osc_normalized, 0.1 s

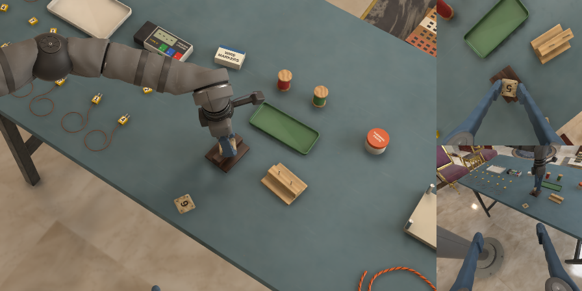R 365 -210 267, 25 70 -67, 96 -29 6, 124. L 732 125 53, 16 -5 -99, -31 -95 0, 34. Camera 366 -640 1575, 20 44 -88, 92 -39 1

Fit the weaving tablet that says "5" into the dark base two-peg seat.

[0.000, 0.000, 0.000, 0.000, 0.000, 0.000, -1.00, 0.000, 0.000, 0.000, 0.000, 0.000, 0.000, 0.24]
